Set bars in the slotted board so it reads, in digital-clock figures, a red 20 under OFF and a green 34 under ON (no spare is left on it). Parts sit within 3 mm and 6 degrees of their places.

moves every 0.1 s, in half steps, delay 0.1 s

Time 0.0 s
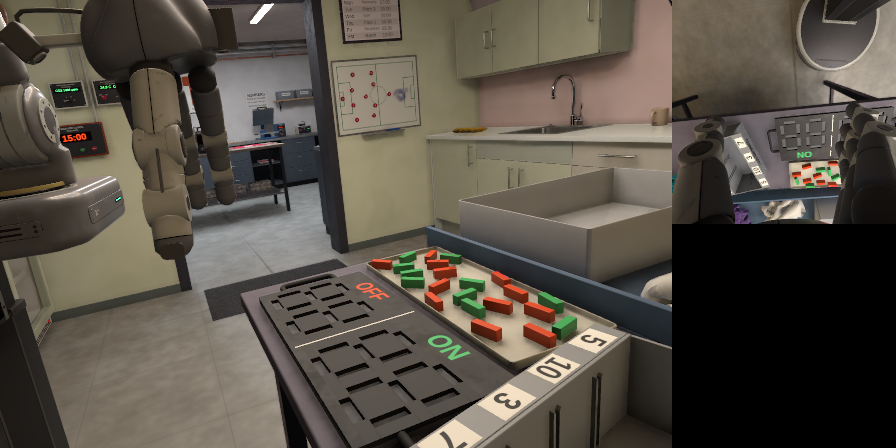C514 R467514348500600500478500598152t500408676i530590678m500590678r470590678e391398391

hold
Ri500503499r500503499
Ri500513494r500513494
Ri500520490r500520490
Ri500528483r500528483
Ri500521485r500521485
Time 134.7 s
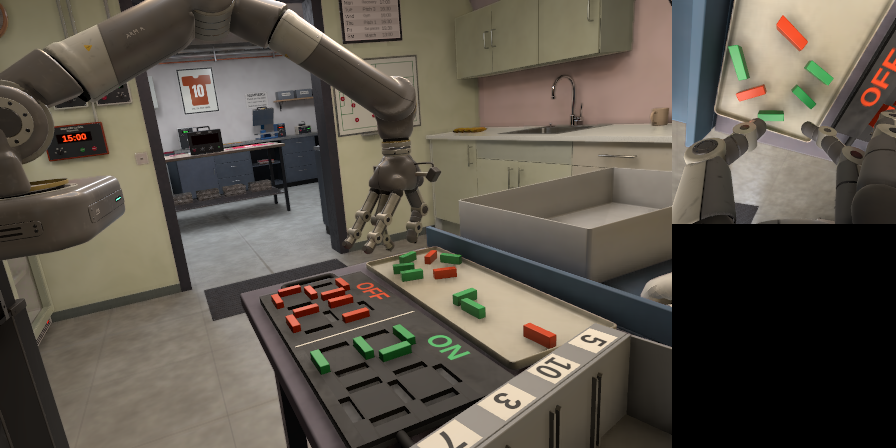C514 R529567482497600497423495436047t500464676i530622659m500534678r470622660e449446471

R507512505e504510501
R500508500
hold
hold
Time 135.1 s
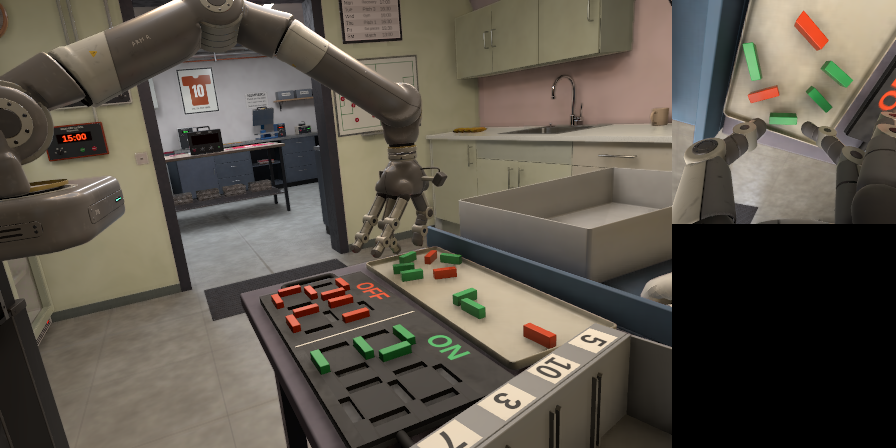C514 R532570484497600497424496435047t500464676i530622659m500534678r470622660e450449472

hold
R500518500
R500534502500498500500
R500530502
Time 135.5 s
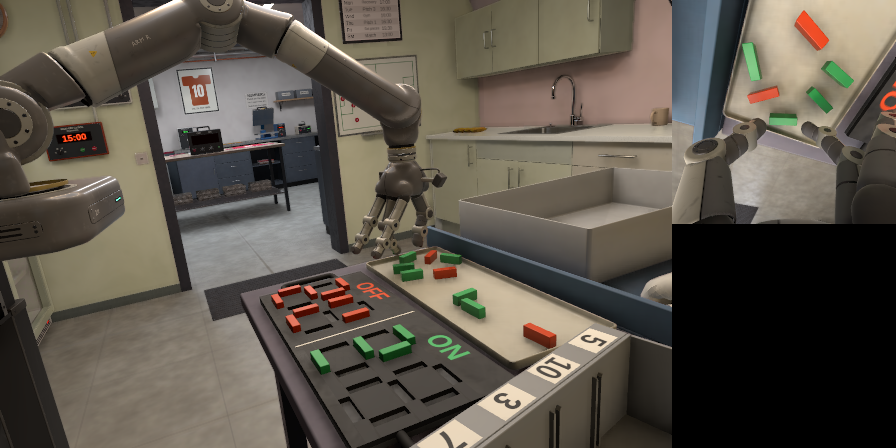C514 R532571484498600498424497435047t500464676i530622659m500534678r470622660e451450472

R500514502t500504500i500502498m500496500r500503497
Rt500507500m500494500
R500498500t500503500i500501499m500495499r500502499
Rt500503499i500498502m500494498r500498501
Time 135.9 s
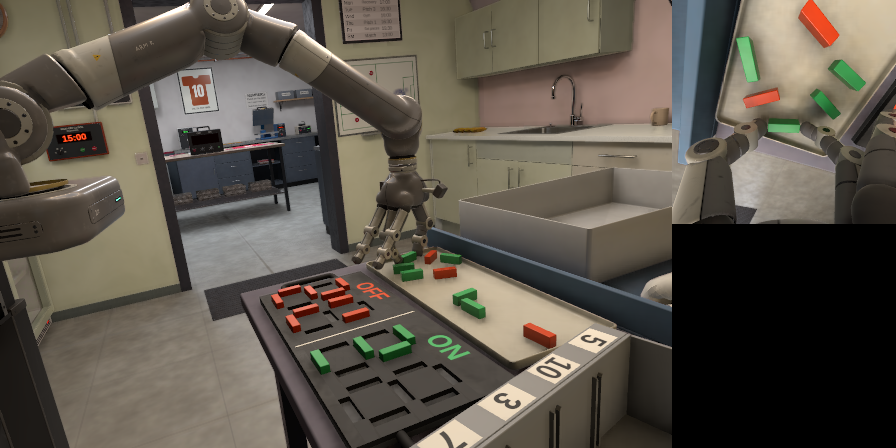C514 R532576484497600497424496435042t500466676i530622660m500532678r470621660e452453472

Rt500504499i500496503m500493498r500496503
Ri500495504m500494499r500492506
Rr500492506
R500498500i500499500r500492506
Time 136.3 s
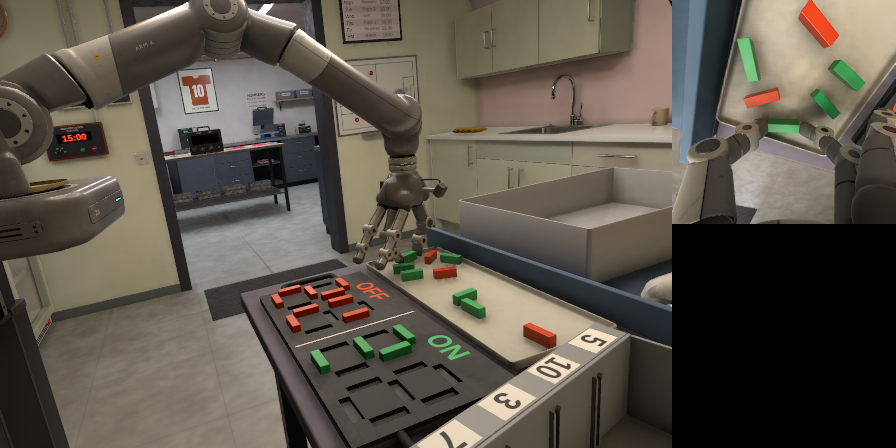C514 R532575484498600497424496435040t500467676i530615665m500530677r470618663e452452472

R500488498m500495499r500493505
R499474496t500503499i500502498
R498456480500504500500r500498501
R496446456500506500500i500506495
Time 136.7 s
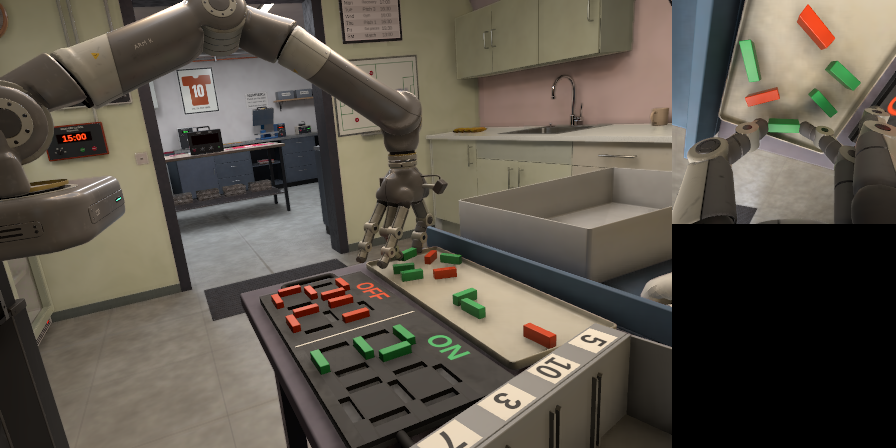C514 R532573483498600498424497435040t500467676i530609669m500530678r470609669e451450472

R494458426500506500500m500496499
R493478403500508502500
R493492395500508502500i500507495r500501499
R493498395500508500500
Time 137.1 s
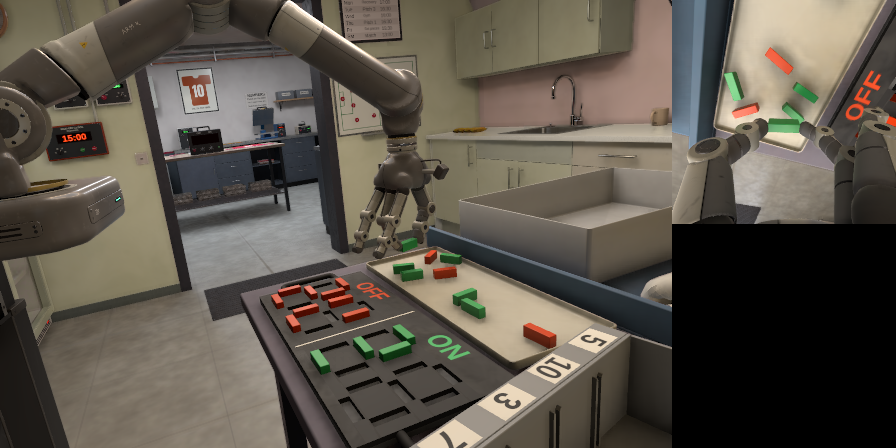C514 R530564468498600498421497439040t500467675i530609669m500531678r470608669e449441466

R491500395500508500500t500503500r500502499
R491500395500508500500i500504497
R491500393498508502500
R491498393498508500500
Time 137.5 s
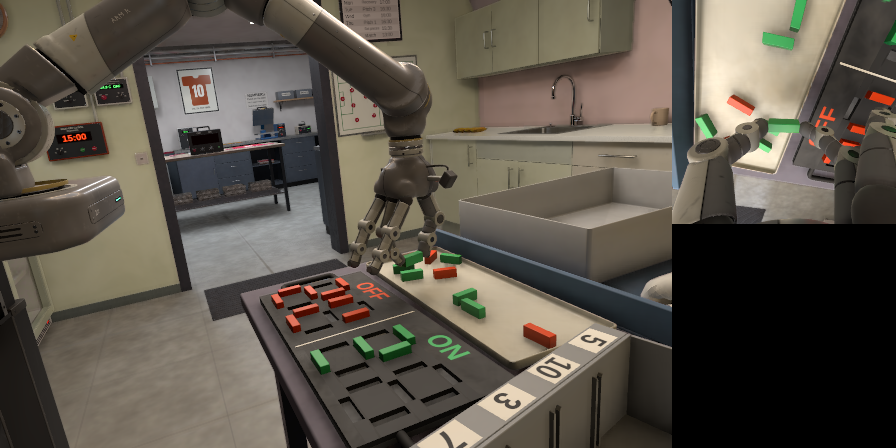C514 R529564445498600499417497444040t500467676i530615666m500531678r470610668e451436456

R491500393498508500500
R491500395500508500500
R493500395500508500500
R493500393500508500500e512496442
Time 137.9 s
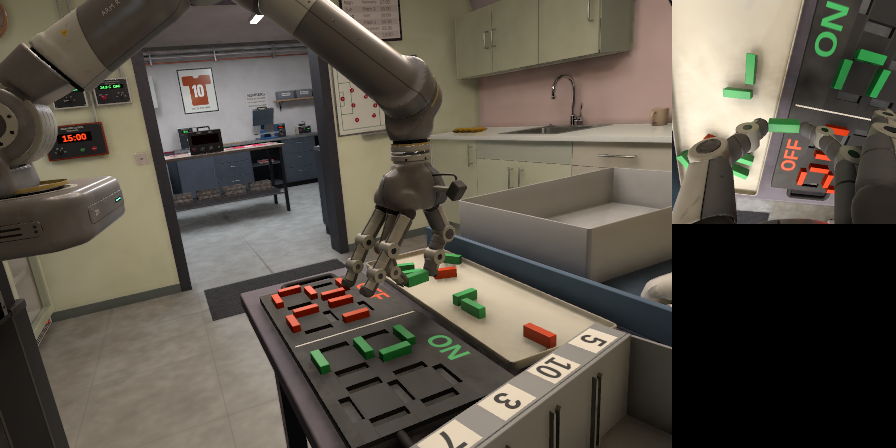C514 R526564422497600498414497449040t500467676i530616664m500531678r470610668e454435446

R491500395500508500500
R491498395500508500500
R491498395498508500500
R491500395498508500500
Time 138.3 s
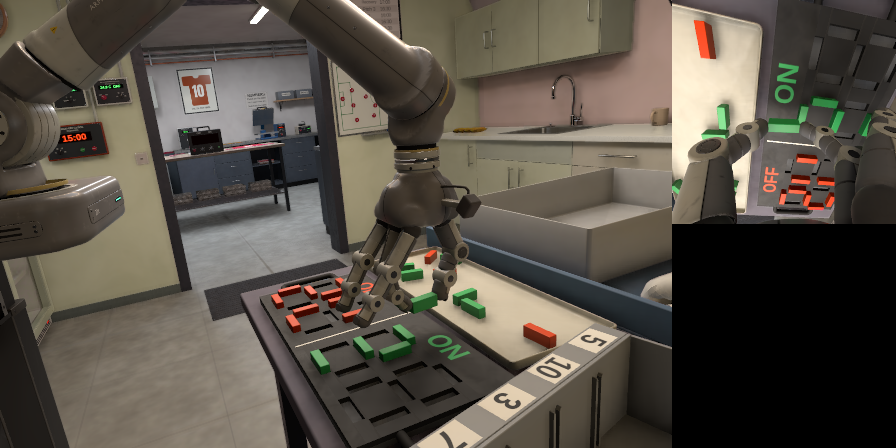C514 R525564398497600499411497454040t500467676i530616664m500531678r470610668e456434433

R491502395500508500500
R491504395500508500500
R494510407500508498500
R494518426500506498500
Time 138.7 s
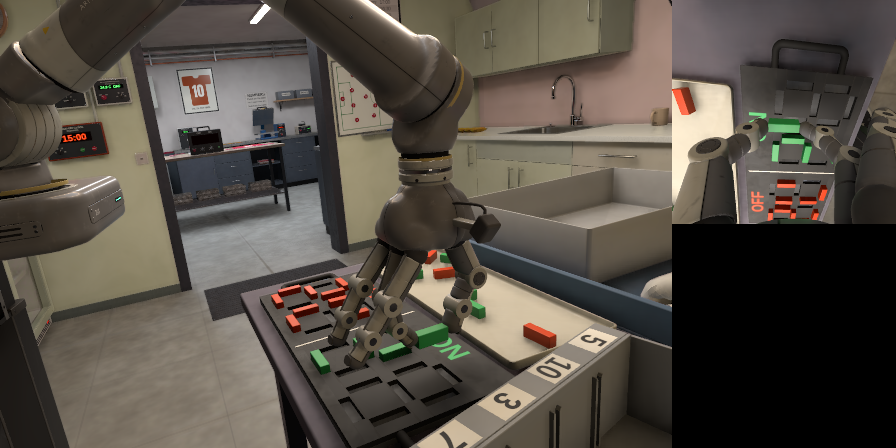C514 R523564374497600499409496460040t500467676i530616664m500531678r470610668e459438421

R496522456
R498520482498502500500
R499514496
hold
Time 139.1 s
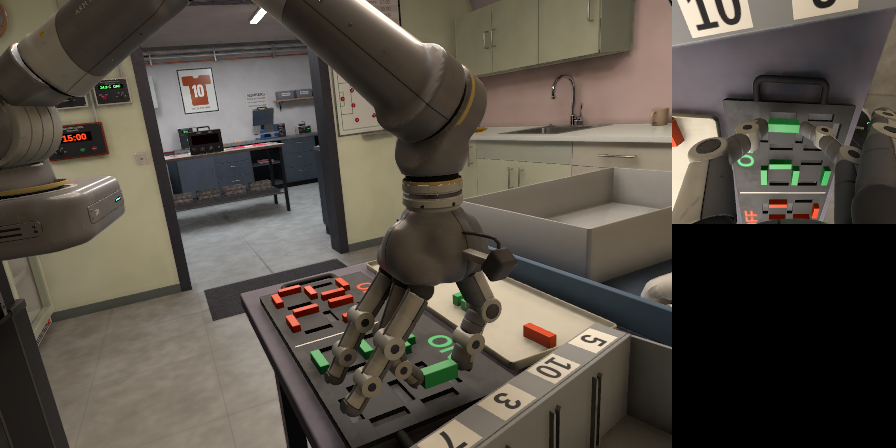C514 R522569363497600499407497463040t500467676i530616664m500531678r470610668e461442414

R500502500
hold
hold
R500500500
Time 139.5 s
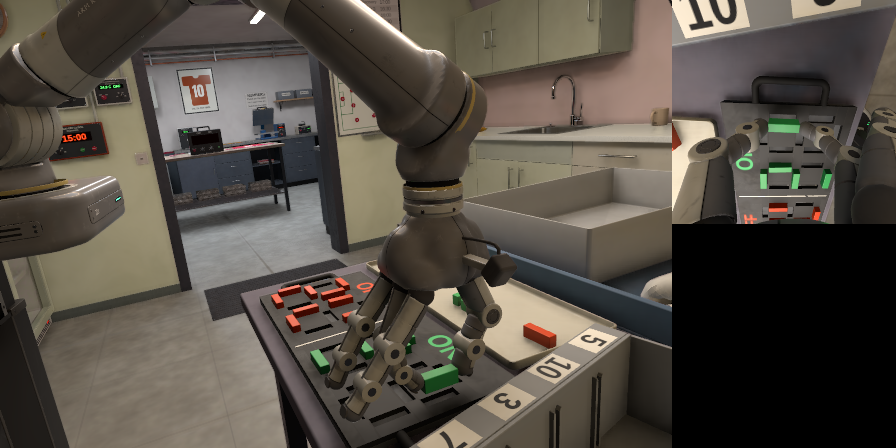C514 R522569363497600498407496463040t500467676i530616664m500531678r470610668e461443415

hold
R500500500502500500500
R500500500
hold
R500502500
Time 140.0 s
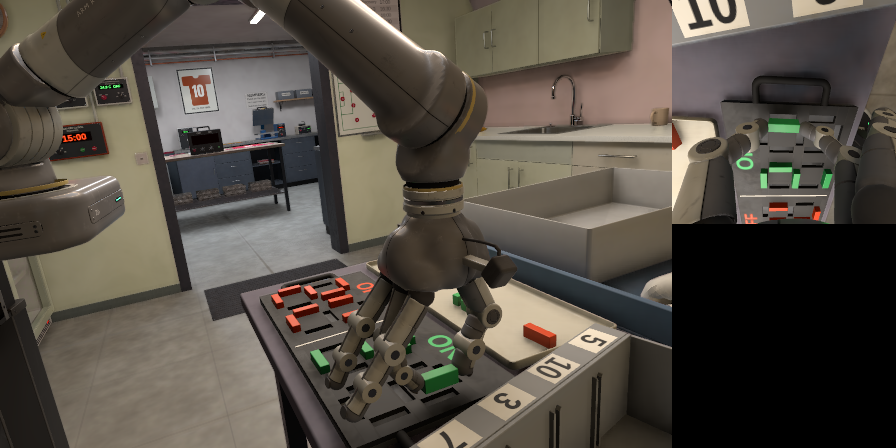C514 R522570363497600499407497463040t500467676i530616664m500531678r470610668e461443414

R500508500
R500516500500498498500
R500516500
R498512502t500502499m500497499
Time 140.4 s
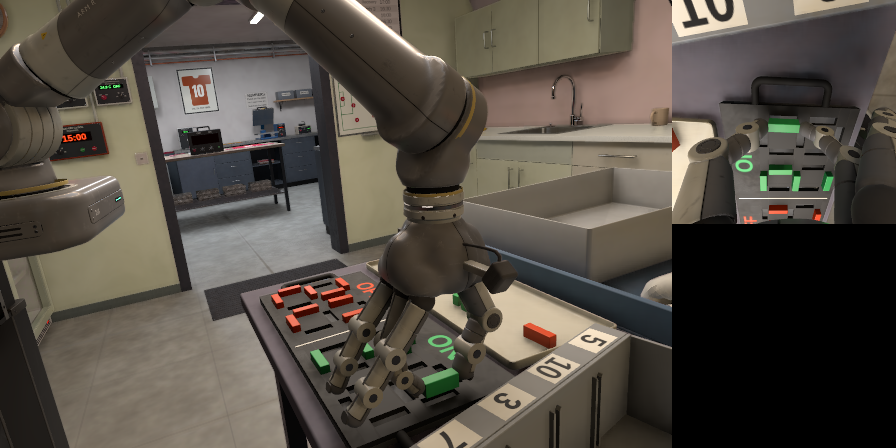C514 R522571363498600499407497462040t500467676i530616664m500531678r470610668e462443414

R498508502t500501500m500499500
R500506500t500499500m500501500
Rt500498500m500502500
R500500500t500496500m500503500
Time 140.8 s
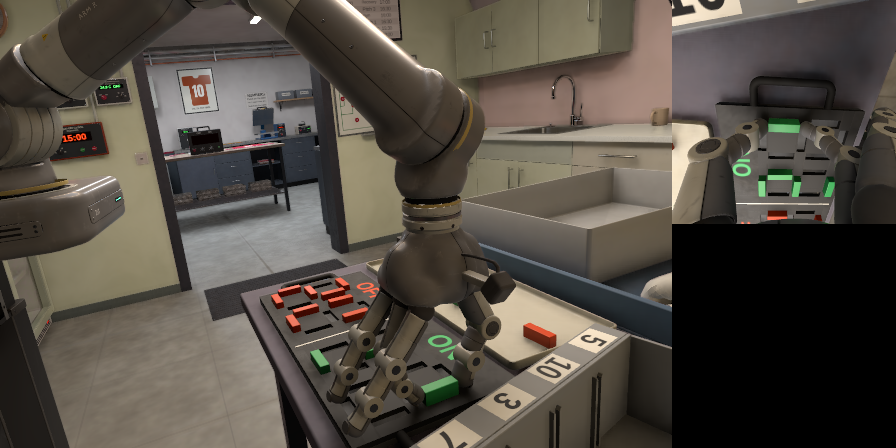C514 R522573363498600499407498462042t500467676i530616664m500531678r470610668e462444413

R500494500
R500486502t500505500i500508493m500496500r500514489
R500476500t500512500m500488500
R500474500500502502500t500512500
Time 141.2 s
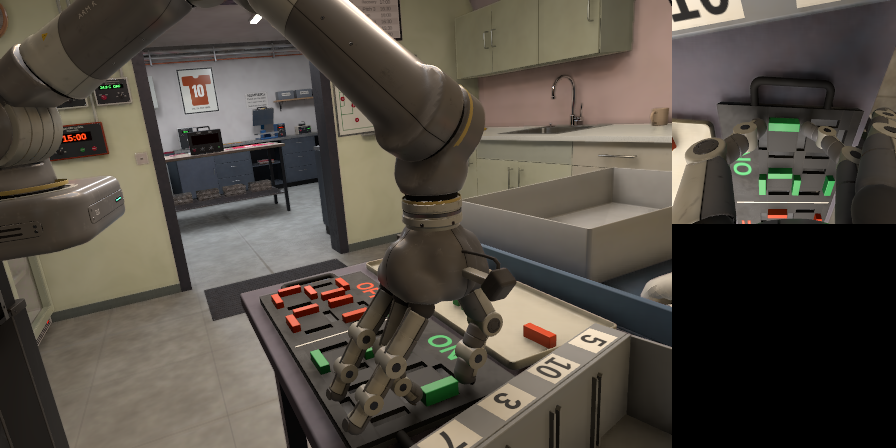C514 R522572363498600499407498462045t500465676i530618663m500533678r470613666e462443414

R500484500t500502499m500497499r500504497
Rt500504499i500500499m500495499r500496503
Rt500501500i500503497m500498500r500500499
Rt500504500i500501499m500495500r500497502
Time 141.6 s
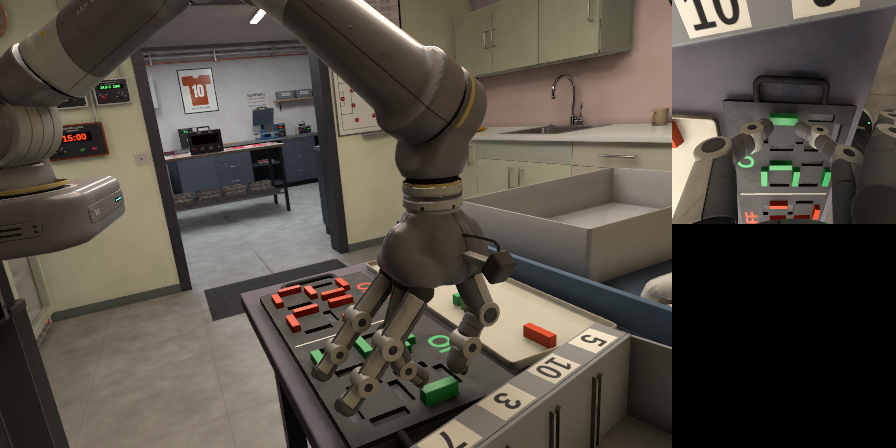C514 R522569364497600499407497463027t500474675i530621660m500524677r470623658e461442414

Ri500501499r500495504
Ri500505495m500500501r500503498
R500504500i500505495m500497499r500503498
R500510500i500503497m500501500r500505496
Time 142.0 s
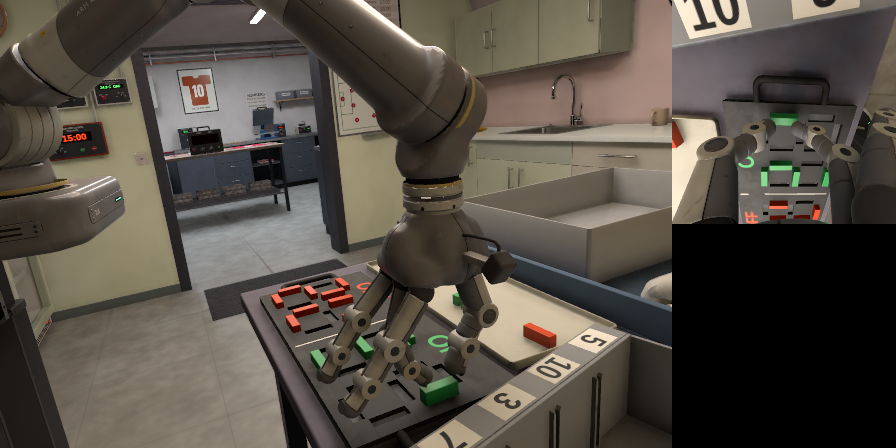C514 R522569363497600499407497463020t500477675i530618663m500520678r470620661e461442414

R500512500m500501500
R500510500
R500512500t500500501
R500516500t500499501m500502501
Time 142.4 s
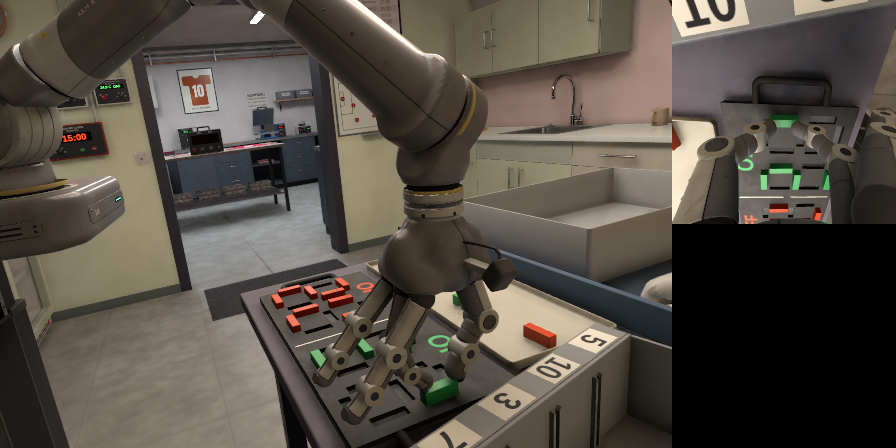C514 R522570364497600499407497463019t500478675i530616664m500520677r470624657e462443414

R500518498
R498518498
Rm500502502
Rt500494501m500509503
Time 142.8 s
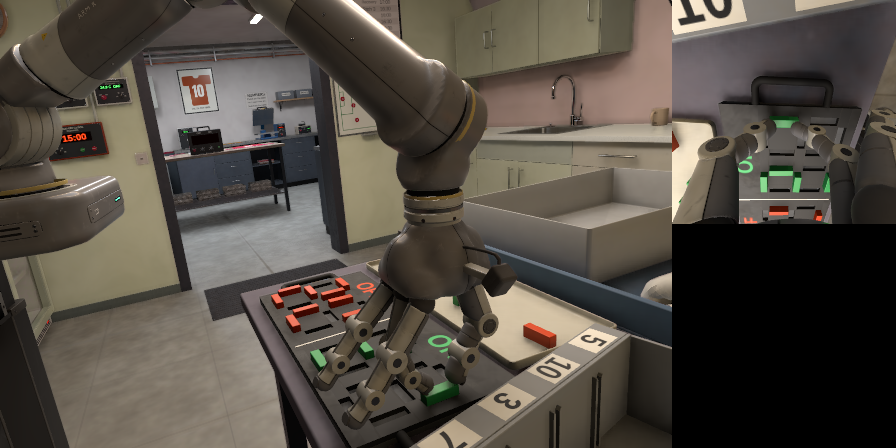C514 R522572363497600499407497463019t500477676i530616664m500519676r470624657e462444414

R500506500t500485500m500518503
R500496500t500483500m500521503
R498494498t500488500m500522503
Rt500498499m500506500
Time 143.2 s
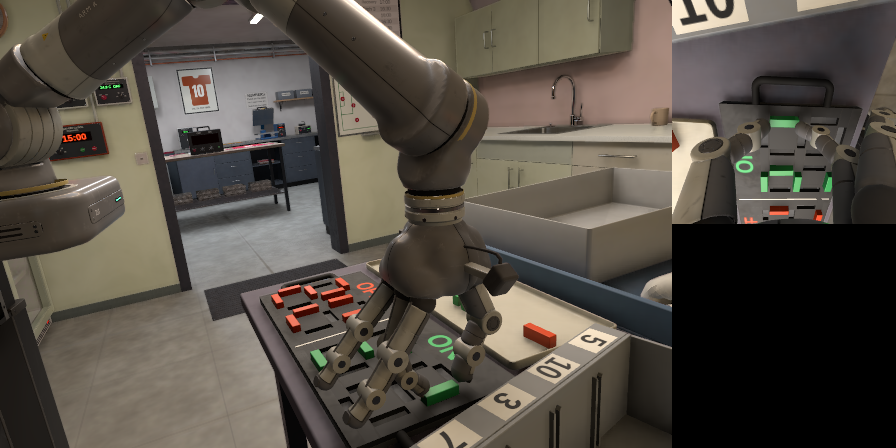C514 R522571364497600499407497463041t500466676i530616664m500531679r470624657e462444414

R500498500t500502500m500497499
Rm500494499
Rt500502500m500495499
R500498500
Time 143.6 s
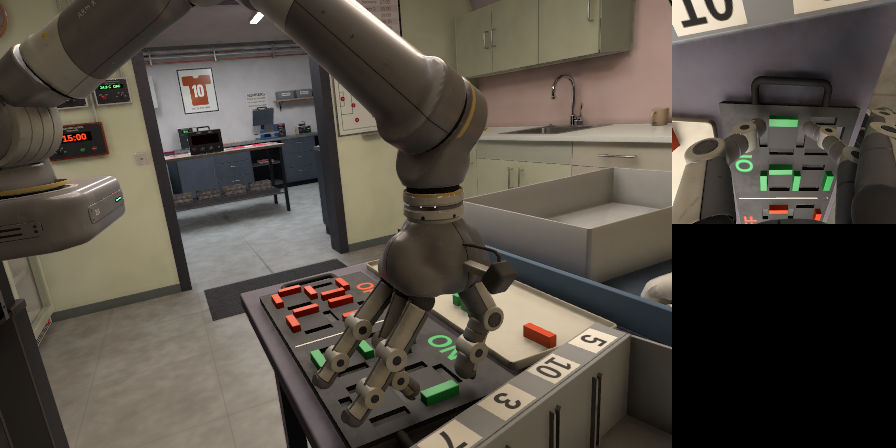C514 R522571363497600499407497463049t500464676i530616664m500536678r470624657e462443414

R500488500
R505480503t500505500i500509492m500496500
R524476517500498500500t500512500m500488500e499496504
R548480532500496500500t500512500i500508493
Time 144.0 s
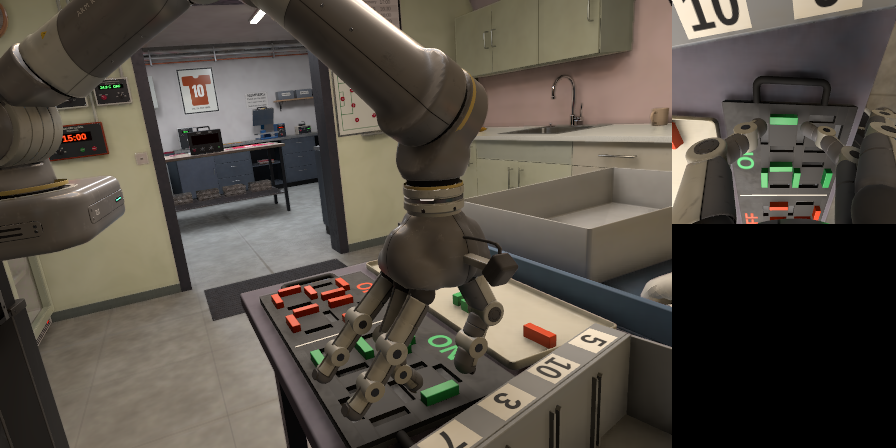C514 R522569364497600499407497463044t500465676i530617664m500532678r470624657e461442414

R568488547498496500500t500508500m500493500
R578496555500496500500t500504499i500504497m500495499r500499501
R582498558500496500500t500503500i500504496m500497500r500500499
R582500556500494500500t500503499i500503497m500497499r500499500
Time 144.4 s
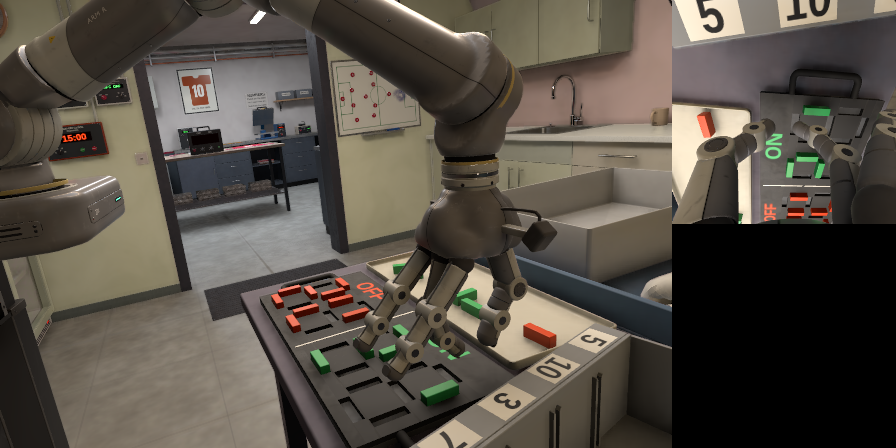C514 R536565373497600499408497460023t500476676i530622660m500522678r470624657e464448418

R580502556t500506498i500498502m500492497r500496504
R578504555500496498500t500501500i500501499m500499500r500501499
R570510546500496498500t500503499i500497502m500495499r500498502
R555514535502496498500t500499500i500501499m500502501r500501499
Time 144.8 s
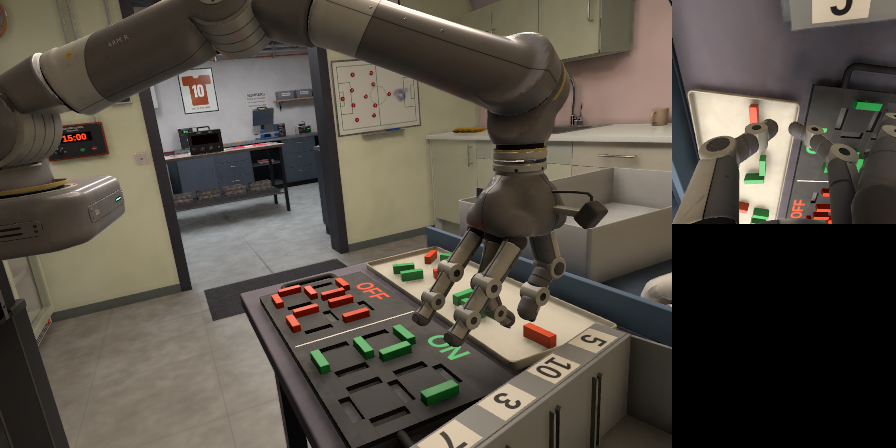C514 R554566386496600498410496457013t500480675i530624658m500516676r470623658e470462420

R533516521t500503499i500501499m500496499r500502498
R514514509t500499501i500505495m500501501r500505496
R505510503t500503500i500502498m500495499r500502498
R502506500t500498502i500505496m500504502r500505496
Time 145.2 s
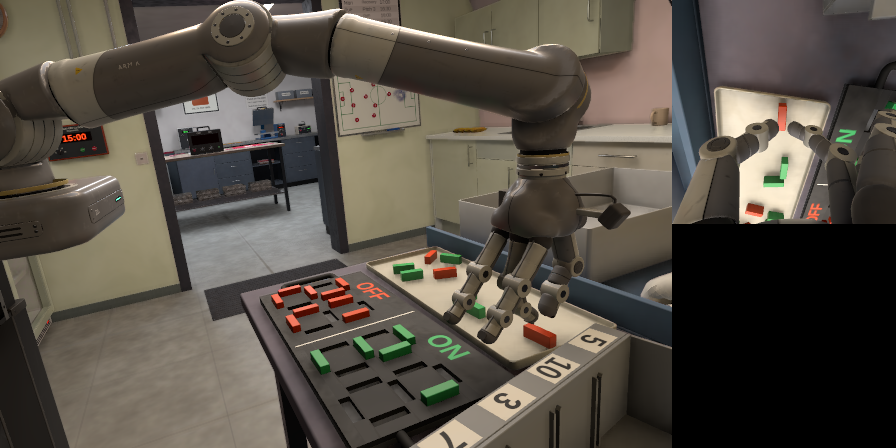C514 R562569391497600498411496456011t500481675i530620661m500515676r470620661e472474418

R500504498500500500500t500499501i500503497r500505496
Rt500498501i500505496
Ri500505496r500502498
Rr500501499
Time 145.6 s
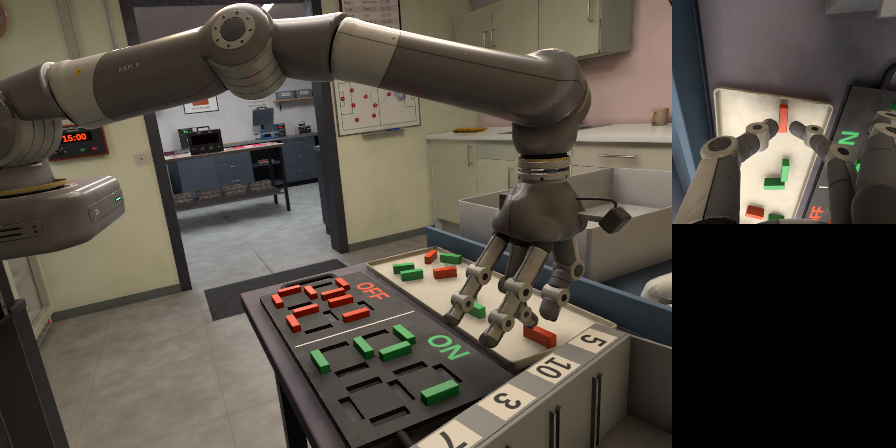C514 R562570391497600498411497455015t500480676i530620661m500518678r470624658e473475418

R500502500i500503497
R500518500
R500532500
R500528500500502500500
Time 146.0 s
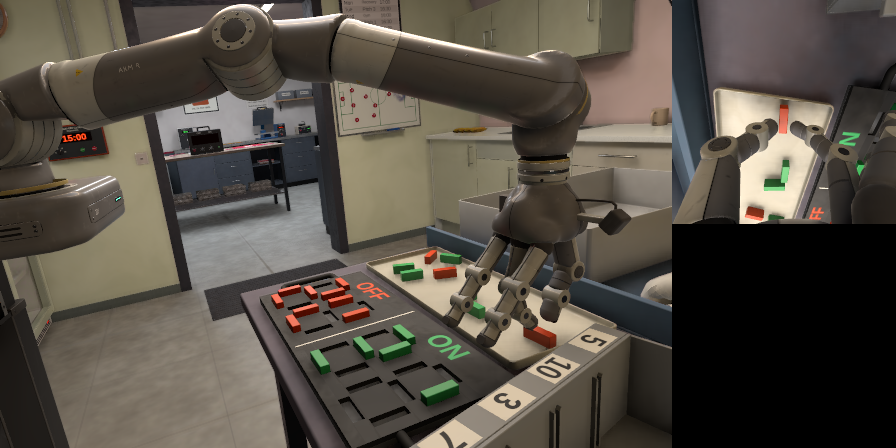C514 R562571391497600498411497455016t500480676i530624657m500518678r470625657e473476418

R500514500t500504500m500495500
Rt500505500
R500498500t500505500m500494500
Rt500501499m500498499
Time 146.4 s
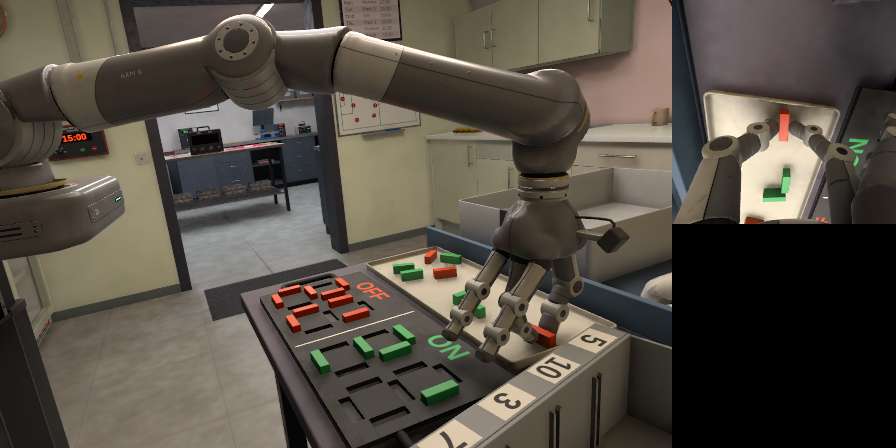C514 R562575391497600498410497456011t500482676i530625657m500516679r470625657e473479418

Rt500503498i500496504m500493497r500496503
Ri500493506r500493506
Rt500505498i500493506m500493497r500493506
R500498500i500493505r500492506
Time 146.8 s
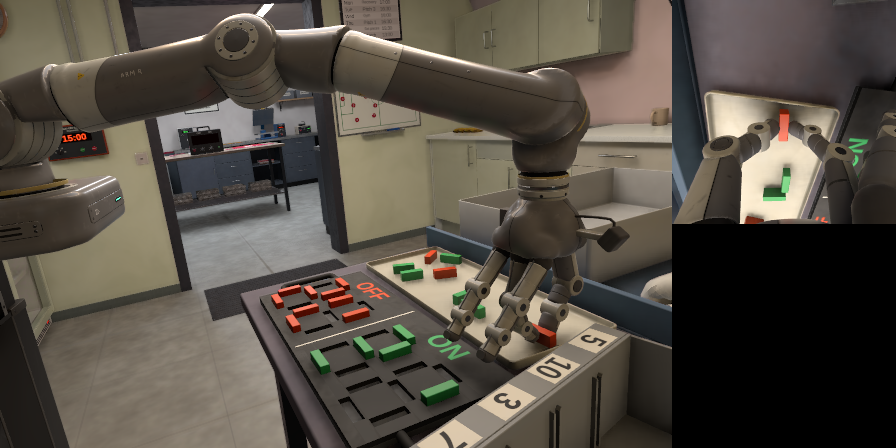C514 R562575391497600498410497456010t500482676i530622660m500515678r470621660e473478418

R500488500t500504499i500493505m500494498r500492506
R498476500i500494504
R486458509i500494504r500494504
R469448519r500497502
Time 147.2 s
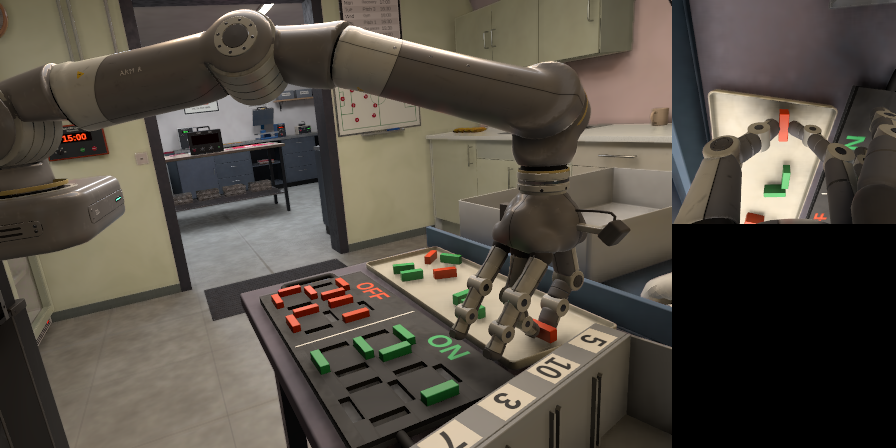C514 R562573391497600498410497456009t500482676i530613666m500515678r470612667e473476418

R450456534500502500500
R435476541
R426490547500504502500
R419496553i500501500
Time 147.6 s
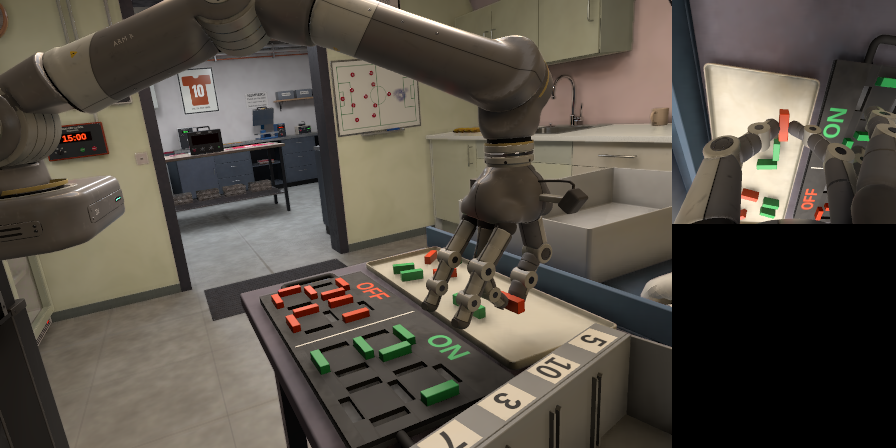C514 R552564397498600499410498457009t500482676i530609669m500515678r470609669e468456428

R414498554498502502500
R414500554498504502500
R414500554i500501499m500495498r500501499
R416500553500502502500i500502498
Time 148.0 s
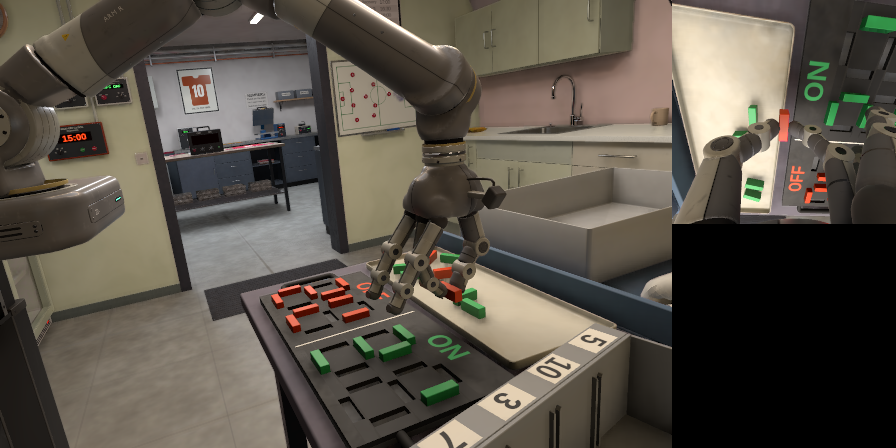C514 R534564409498600499409497460009t500482676i530610668m500515678r470609669e459440440

R414500556500502502500e453448529
R416502555500504502500i500499500
R425508549
R437518539
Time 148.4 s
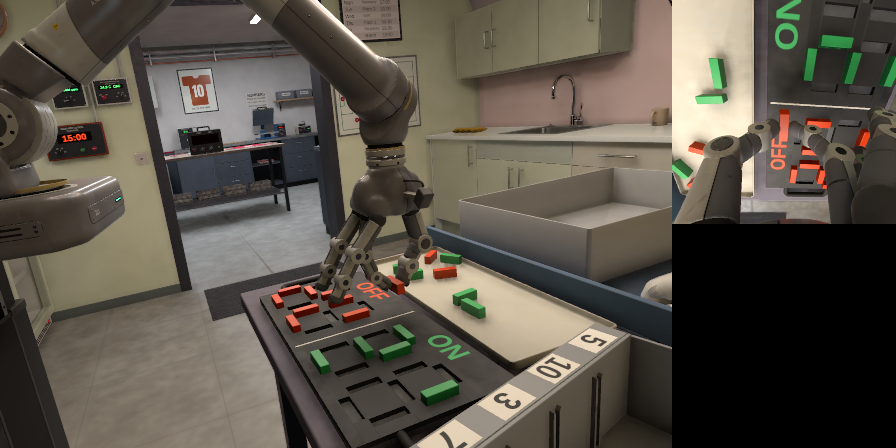C514 R515564422498600499408498462010t500483676i530611667m500515678r470610668e448428447

R459522526498502502500
R480522513
R495516505
R500508500
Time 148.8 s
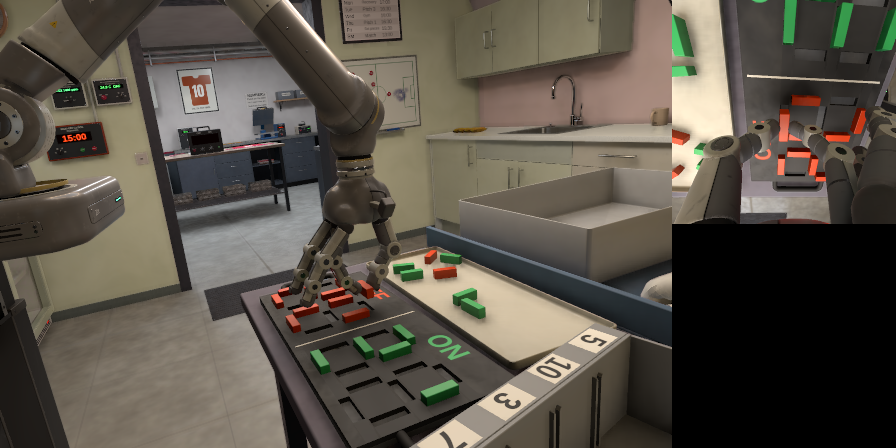C514 R505568428497600498407497463010t500483676i530610668m500515678r470610668e445426451

hold
R500500500
R500502500
hold
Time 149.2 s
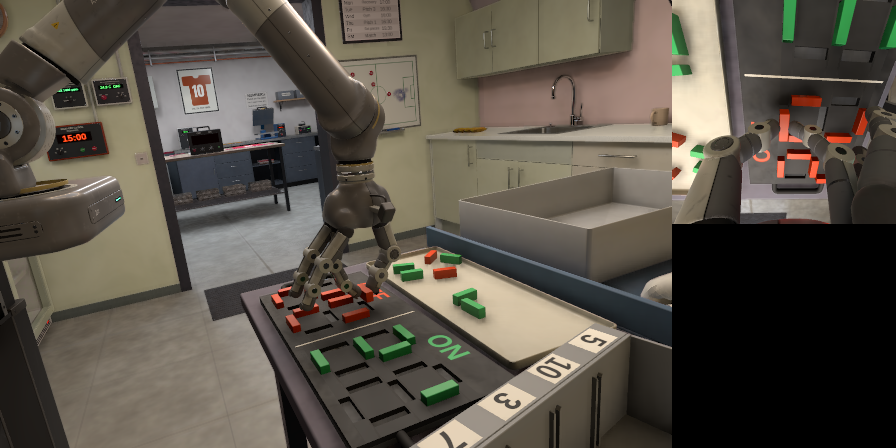C514 R505569428497600498407496463010t500483676i530610668m500515678r470610668e445426451

hold
R500500500
R500508500500500502500
R500516500499500504500
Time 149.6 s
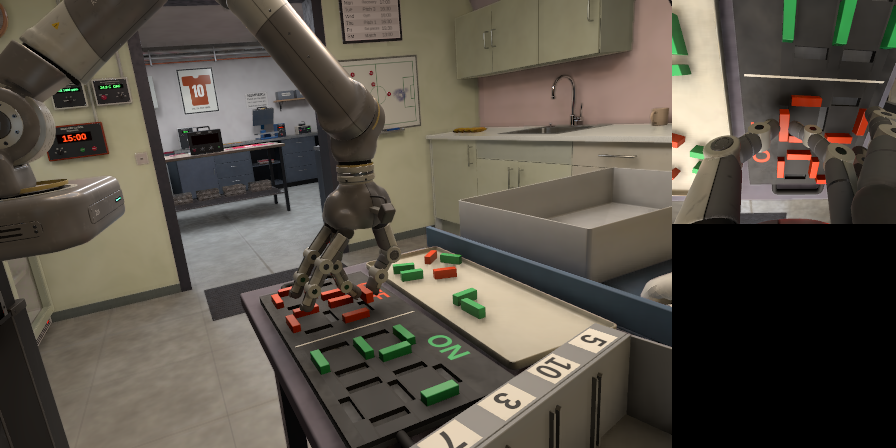C514 R505570428497600498407496463010t500483676i530610668m500515678r470610668e445427451

R502518500
R500514502t500502499m500496498
R498508500t500501500m500499500
R500504500t500499500m500501500
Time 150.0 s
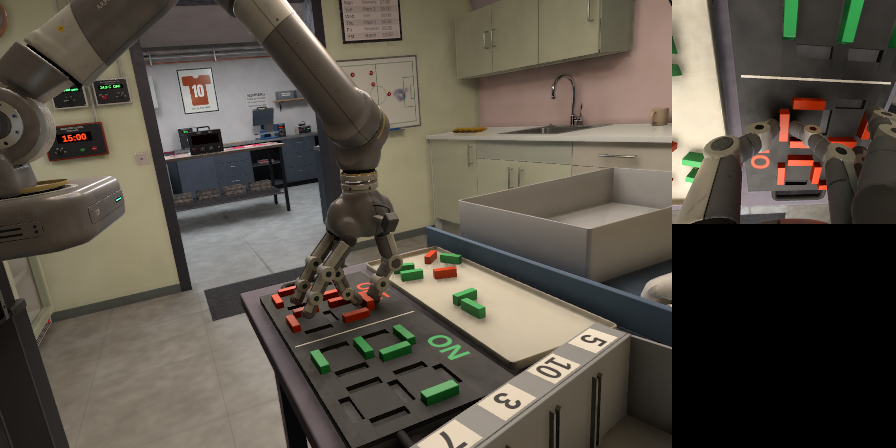C514 R505573428495600498407494463010t500482676i530610668m500516678r470610668e448429452

R500502500t500498500m500502500
R500498500t500496500m500503500
R498482498500500498500
R496468499501500496500i500502499m500502500r500502499
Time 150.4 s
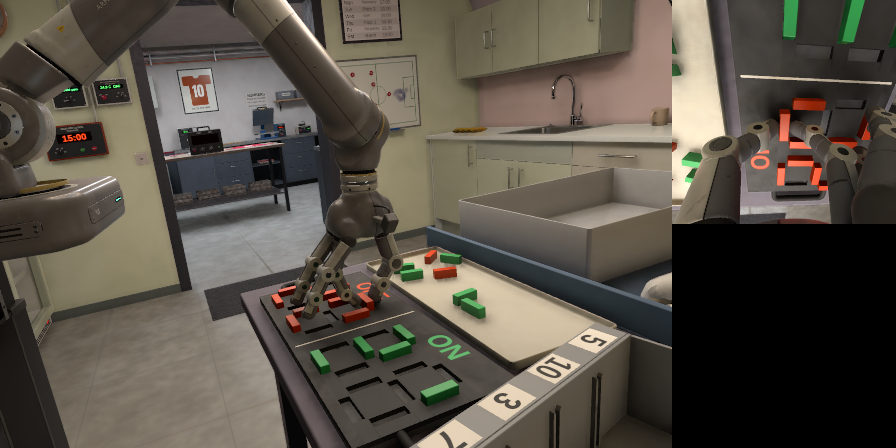C514 R505573428495600498407495463015t500480676i530610668m500518678r470610668e448430452

R496474499i500508495r500508495
Ri500511492r500510492
Ri500510492r500509493
Ri500507494r500505496
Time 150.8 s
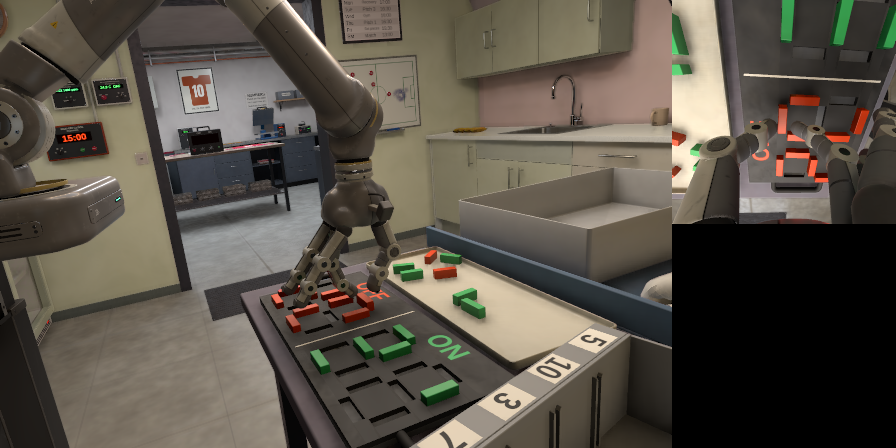C514 R504569428497600498407497463018t500479676i530618662m500520678r470618663e445426451

R500500500502492500500t500498500m500501500
R500500500502456502500i500503498r500504496
R500500500502418502500
R500500500504402501500r500504496
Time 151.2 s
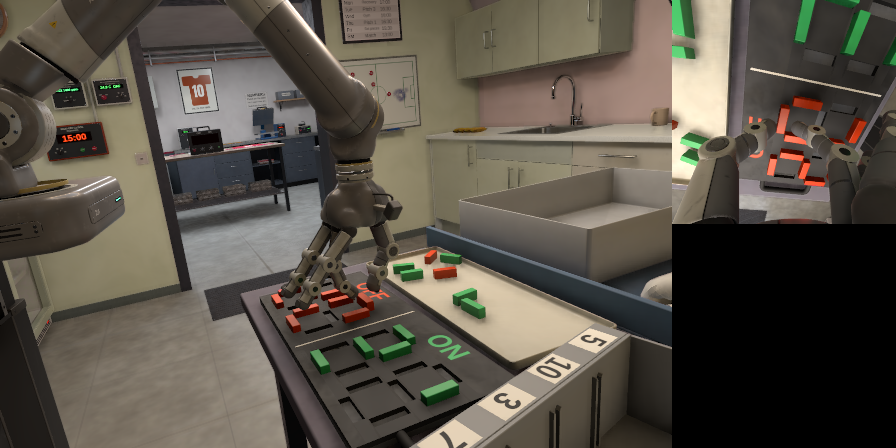C514 R504569428497600499419496442020t500477676i530625657m500520679r470621660e445425449

R500498500504400501500r500503497
R500498500504398501500
R500500500504400501500e503492450
R500500500504400501500r500503497
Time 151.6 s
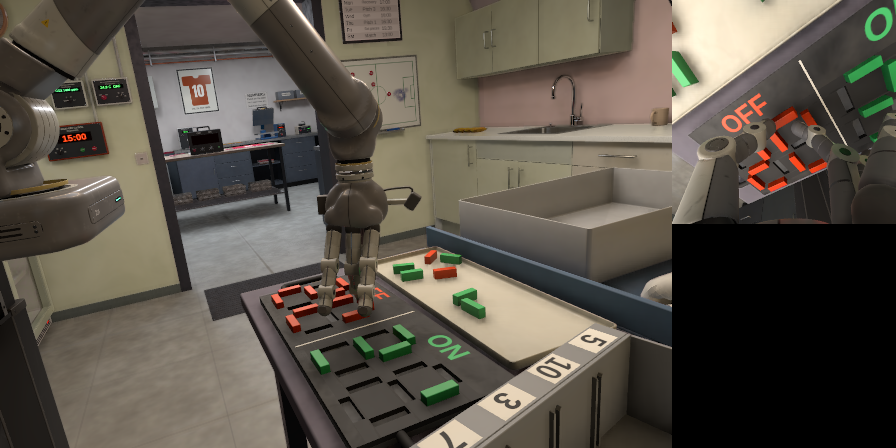C514 R504569428497600499484498401021t500477676i530625657m500521679r470620661e446423439

R500500500502406502500
R500510500499442496500r500503497
R500518502496482493500r500503497
R498518502497500495500r500506494
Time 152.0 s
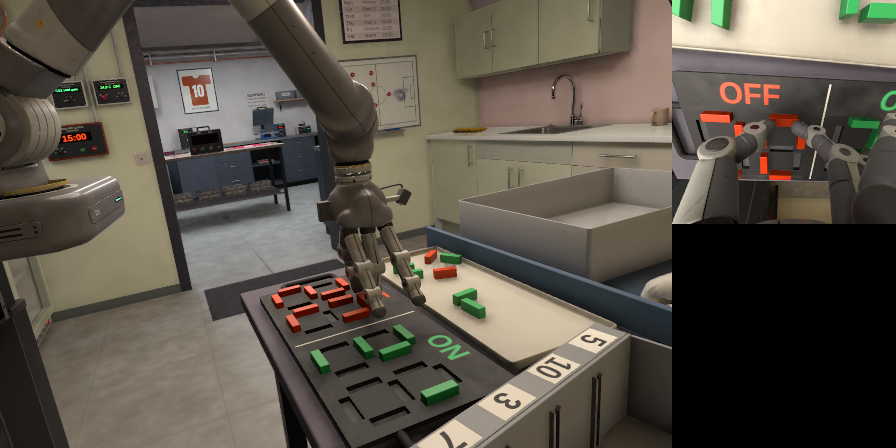C514 R505570427499600498538498408020t500477676i530625657m500520678r470618663e446422432

R498520502500502498500
R500522502
R500522500m500501501
R500520500
